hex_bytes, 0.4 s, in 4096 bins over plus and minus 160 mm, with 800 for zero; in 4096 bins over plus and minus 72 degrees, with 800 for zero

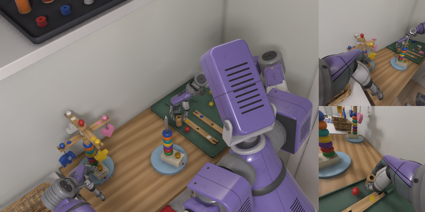R 11 1290 1144, -3 94 -34, -100 0 8, 11, tips 15 29 124, 16 66 125, 7 44 71, -10 40 62. L -269 1077 684, 47 87 17, 35 0 -94, 96, tips 15 12 123, 21 -106 124, 4 -106 125, -13 -107 122. Base. Camera 1344, -4 72 69, 100 6 0

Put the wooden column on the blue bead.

A888464D3800800800FFF8008008008008008008018017D78008077D6800800800800800800000800800800800800800800800800800800800800800800
